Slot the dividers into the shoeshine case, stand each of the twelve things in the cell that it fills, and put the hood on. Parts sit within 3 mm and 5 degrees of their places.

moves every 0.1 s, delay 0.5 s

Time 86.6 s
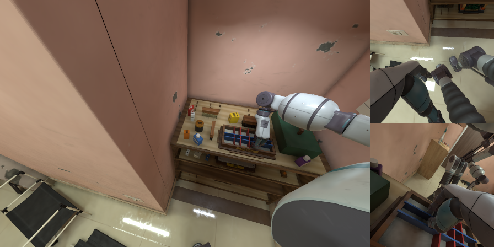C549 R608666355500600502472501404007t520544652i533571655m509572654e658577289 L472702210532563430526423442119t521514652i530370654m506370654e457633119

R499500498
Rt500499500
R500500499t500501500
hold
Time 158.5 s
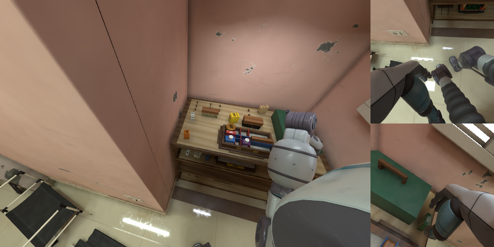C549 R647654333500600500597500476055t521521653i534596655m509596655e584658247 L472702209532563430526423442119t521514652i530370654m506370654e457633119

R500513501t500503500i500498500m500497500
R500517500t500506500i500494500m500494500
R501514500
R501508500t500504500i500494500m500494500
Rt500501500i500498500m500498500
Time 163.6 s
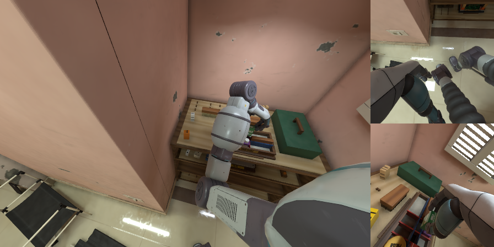C549 R594638363500600500598500478036t521529653i534585655m509587654e531648282 L472702210532563430526423442119t521514652i530370654m506370654e457633119

R501515500503498499500e515511482
R501522499503498499500e521514478
R500521500e521511481
R500519500e517508486
R500515500e512505490
R499513500e509504492
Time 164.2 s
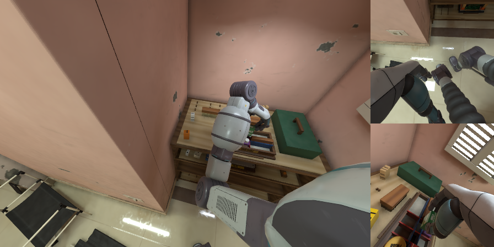C549 R594639364500600501598500478036t521529653i534585655m509587654e532649281 L472702210532563430526423442119t521514652i530370654m506370654e457633119

R499511500e508503493
R500507500
hold
hold
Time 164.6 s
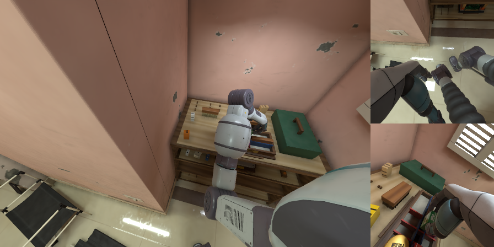C549 R594647364501600503598499480036t521529653i534585655m509587654e540653273 L472702210532564430526423442119t521514652i530370654m506370654e457633119

hold
Rt500509498m499496499
hold
hold
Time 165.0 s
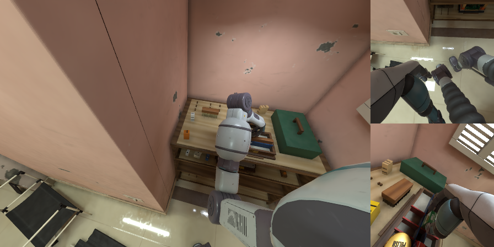C549 R594652364501600503598500480036t521529653i534585655m509587654e543655270 L472702210532563430526423442119t521514652i530370654m506370654e457633119

hold
R499503500e503501498
R499507500t500506499i499497499m500496499e505502496
Rt500502500i500499500m500499500e505502496
Rt500499500i500501500m500501500
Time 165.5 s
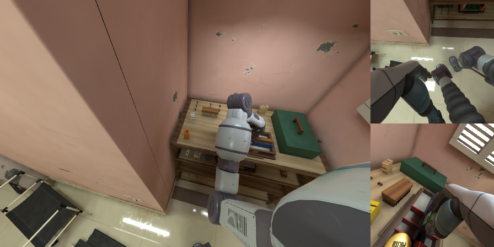C549 R594652364501600503598500480036t521530653i534585655m508587654e543655270 L472702210532563430526423442119t521514652i530370654m506370654e457633119

hold
R500500500t500499500i500501500m500501500
Ri500501500m500501500
Rt500497500i500503500m500503500
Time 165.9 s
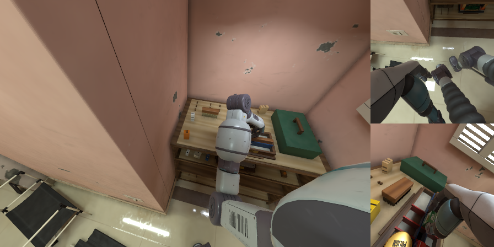C549 R594654363501600503598500480036t521530653i534585655m508587654e544655269 L472702210532563430526423442119t521514652i530370654m506370654e457633119

Ri500503500
Ri500504500
hold
Rt500499500
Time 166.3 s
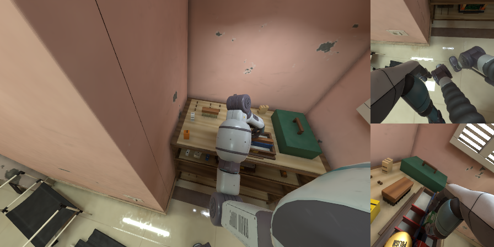C549 R594654363501600503598500480039t521528653i534587655m508589655e544655269 L472702210532563430526423442119t521514652i530370654m506370654e457633119

Rm501500500
hold
hold
R499490501500499500500e493497506
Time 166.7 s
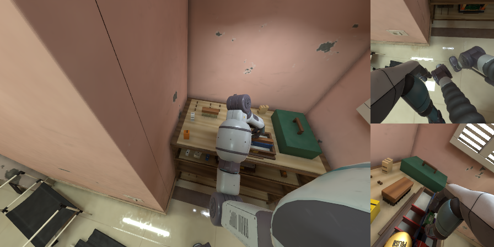C549 R594654363501600503598500480045t521525653i534591655m508591655e544655269 L472702210532563430526423442119t521514652i530370654m506370654e457633119

R497481504500497500500t500498500i500501500m500501500e490495512
R488480516500488500500e498495513
R478490528499479500500e506498509
R472498537499473500500m500501500e508499506
R470503540500471500500e511500505
R469506541500470500500e518500505
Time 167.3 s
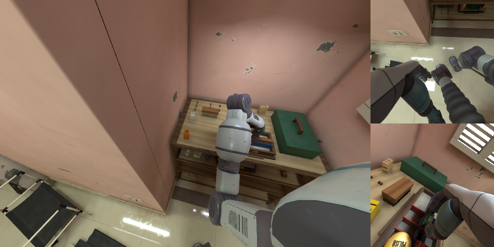C549 R593650364501600504598500482046t521525653i534592655m509592655e542654271 L472702210532564430526423442119t521514652i530370654m506370654e457633119

R469506540500470501500e519499506
R469506540500469501500
R469506541500469501500
R469507541501470501500e524497512
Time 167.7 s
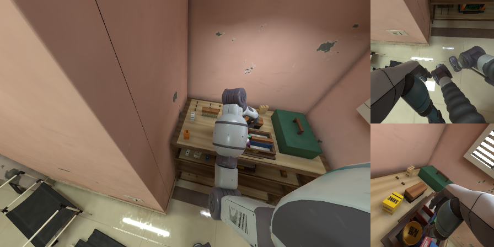C549 R584648377500600502599500514049t521523653i534592655m509593655e545654274 L472702210532563430526423442119t521514652i530370654m506370654e457633119

R469506541501470501500e546494517
R470507540501470501500e552491519
R471506540501470501500e536488521
R470506539501470501500
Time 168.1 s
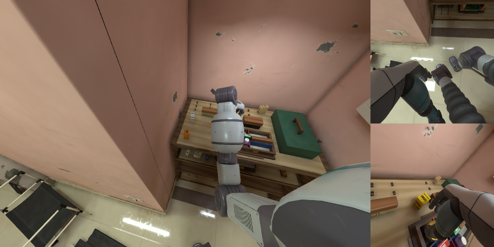C549 R573650391500600500587500549049t521523653i534592655m509593655e550653277 L472702210532564430526423442119t521514652i530370654m506370654e457633119

R470505537501472501500
R475505530500477501500
R482504523501483501500
R491502512501491501500
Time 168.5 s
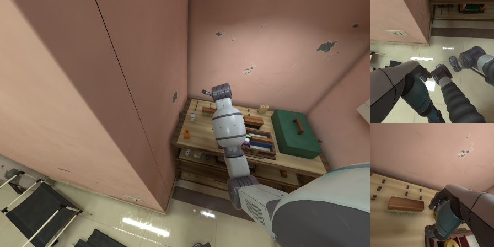C549 R561652407500600499561500579049t521523653i534592655m509593655e564650284 L472702210532564430526423442119t521514652i530370654m506370654e457633119

hold
R499500500
R500501500
hold
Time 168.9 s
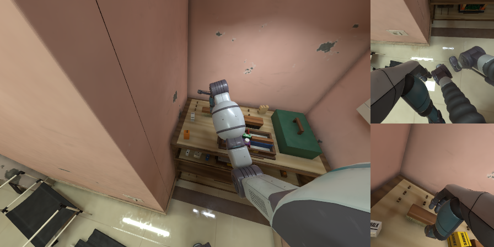C549 R550654420501600498530501596049t521523653i534592655m509593655e570645293 L472702210532563430526423442119t521514652i530370654m506370654e458633119

hold
R501507500500499501500
R501514501t500502501i500497500m500498500
R501518500t500505501i500494500m500494500
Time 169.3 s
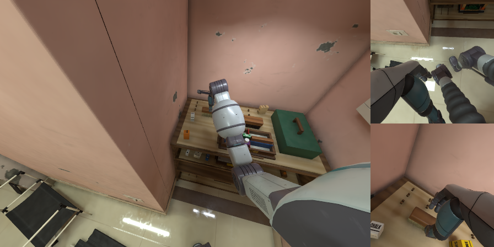C549 R549655422500600500525500597049t521523653i534592655m509593655e570644295 L472702210532563430526423442119t521514652i530370654m506370654e457633119

R500514501t500505500
R500508500t500506500i500495500m500494500
Rt500504499m500498499
Rt501510498i499495499m500496499
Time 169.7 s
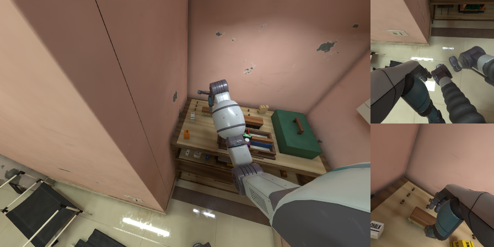C549 R549656422500600499524501597049t521523653i534592655m509593655e571644294 L472702210532563430526423442119t521514652i530370654m506370654e457633119

Rt500502500i500498500m500497500
Rt500499500m500501500
Rt500506499i499495499m499498499
R500501500t501515497i499492498m499494498
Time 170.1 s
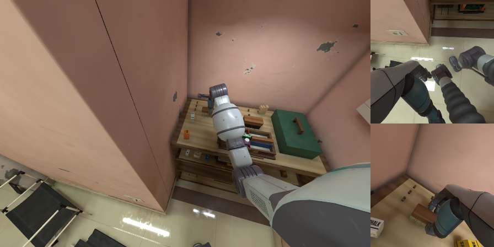C549 R549661423499600499524501597036t521529654i534586655m509586655e571645293 L472702210532563430526423442119t521514652i530370654m506370654e457633119

Rt502520495i499490497m499491497
hold
Rt502519495i499489497m500491497
hold
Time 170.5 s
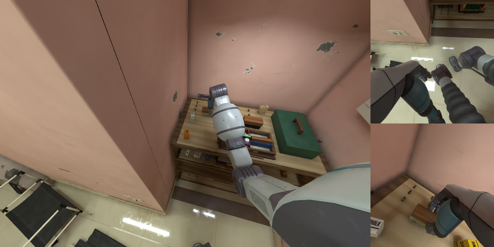C549 R549661423499600500524501597034t521531653i534584655m509585654e571645292 L472702210532563430526423442119t521514652i530370654m506370654e457633119

hold
R500489500
R501476500
R502459498
R506451493
R517455481
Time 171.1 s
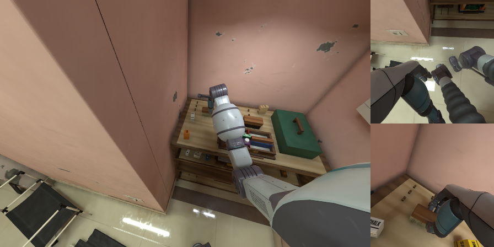C549 R549661423499600500524501597030t521533653i534583654m509584654e571645292 L472702210532563430526423442119t521514652i530370654m506370654e457633119

R529468468
R537484458
R540491455
R540496454
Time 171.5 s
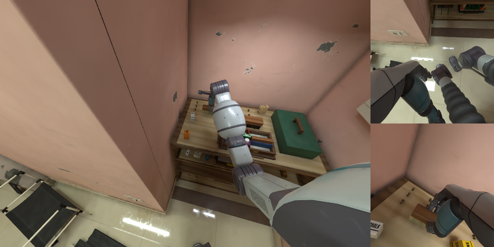C549 R549653422499600500524500597031t521533653i534583654m509584654e571644295 L472702210532563430526423442119t521514652i530370654m506370654e457633119

R540497454499501500500
R540497454
R540497454
R541497454
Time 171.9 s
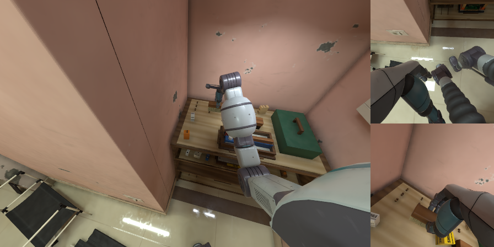C549 R559639412499600500524500597030t521533653i534583654m509584654e578645291 L472702210532563430526423442119t521514652i530370654m506370654e457633119

R541497454
R541497453
R541496453
R541497454499501500500
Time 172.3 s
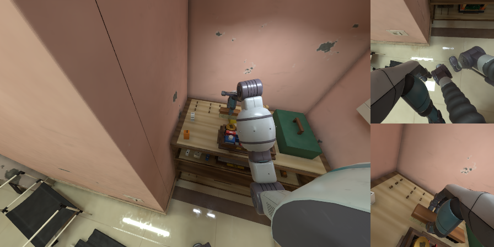C549 R577638391499600500525500597030t521533653i534583654m509584654e590650273 L472702210532563430526423442119t521514652i530370654m506370654e457633119

R541497454
R540498455
R536499458
R526508471
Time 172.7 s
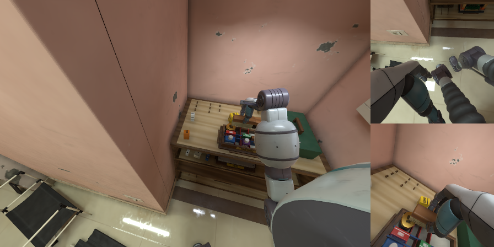C549 R591636375499600500525500597030t521533653i534583654m509584654e597652260 L472702210532563430526423442119t521514652i530370654m506370654e457633119

R514515484
R505514495
hold
hold
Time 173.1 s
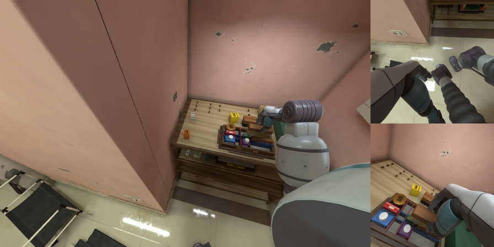C549 R609635355499600500526500597030t521533653i534583654m509584654e604652239 L472702210532563430526423442119t521514652i530370654m506370654e457633119

hold
hold
R500509500500501500500t503519495m499492498
R500518500
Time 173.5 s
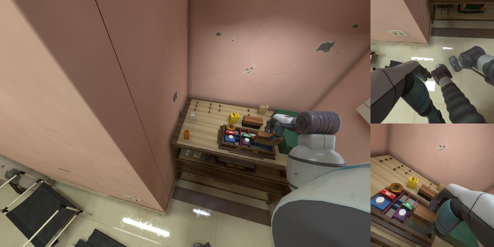C549 R614639348499600500526501597030t521533653i534583654m509584654e603652233 L472702210532563430526423442119t521514652i530370654m506370654e457633119

R499523499
R499519499
R500517499
R500514500
R500512500
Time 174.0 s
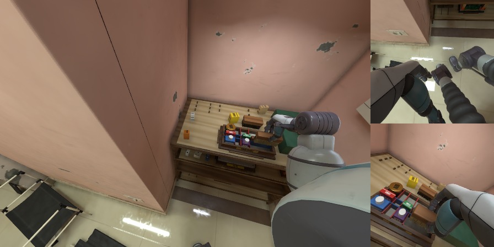C549 R614640349499600500526501597030t521533653i534583654m509584654e603652232 L472702210532564430526423442119t521514652i530370654m506370654e457633119

R499510500
R500506500
R500503500
hold
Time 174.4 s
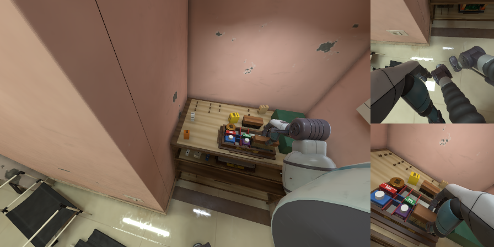C549 R614649348499600499526501596030t521533653i534583654m509584654e600653227 L472702210532563430526423442119t521514652i530370654m506370654e457633119

R500500500
hold
R500500499502500500500
R499502497505500499500e501498482
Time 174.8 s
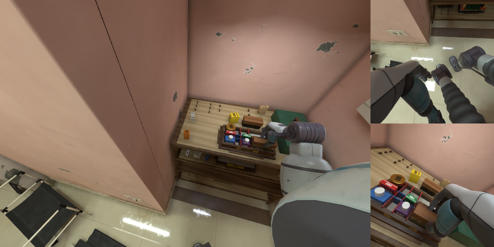C549 R614653348499600499526501596030t521533653i534583654m509584654e598654225 L472702210532563430526423442119t521514652i530370654m506370654e457633119

R498505494507500498500e502496471
R498505493508500498500e502495467
R499505494507500498500e502494471
R500505496505500499500e506494478
R500504498t501510498i499495499m500496499e507495487
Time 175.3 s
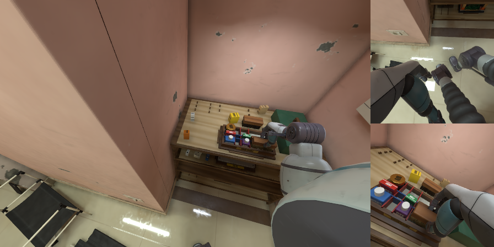C549 R614653348499600500526500596030t521533653i534583654m509584654e598654224 L472702210532563430526423442119t521514652i530370654m506370654e457633119

Rt500499500i500499500m500499500e505497494
R500501500i500501500m500501500
hold
Rt501500500i500501500m500501500
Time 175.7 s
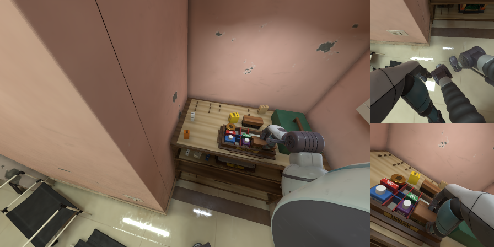C549 R613655347502599510526490596030t521533653i534583654m509584654e599652214 L472702210532564430526423442119t521514652i530370654m506370654e457633119

Ri500501500m500501500
Rt500498500i500503500m500503500
Ri500502500m500502500
hold
